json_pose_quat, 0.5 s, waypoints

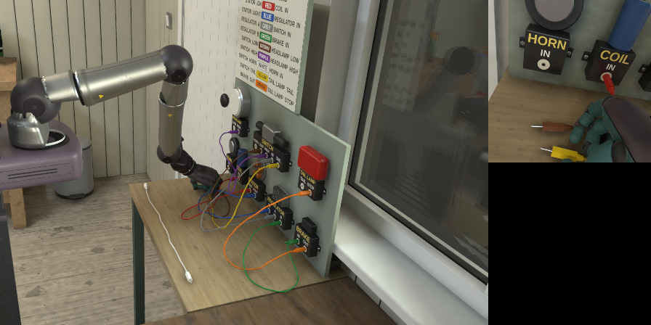R 598 104 -2, 23 31 -92, 90 -43 9, 9, tips 17 30 106, 18 64 108, 6 44 74, -10 41 65, -22 39 59. Base. Camera -85 -1220 742, 49 78 -39, 86 -50 7
{"arm": {"position": [0.598, 0.104, -0.002], "rotation": [0.067, -0.824, -0.532, -0.184], "gripper": 0.009, "thumb": [0.017, 0.030, 0.106], "index": [0.018, 0.064, 0.108], "middle": [0.006, 0.044, 0.074], "ring": [-0.010, 0.041, 0.065], "little": [-0.022, 0.039, 0.059]}, "base": [0.000, 0.000, 0.000]}

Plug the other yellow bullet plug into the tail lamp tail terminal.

{"arm": {"position": [0.598, 0.105, -0.004], "gripper": 0.002, "thumb": [0.018, 0.035, 0.106], "index": [0.019, 0.059, 0.108], "little": [-0.021, 0.039, 0.059]}, "base": [0.000, 0.000, 0.001]}
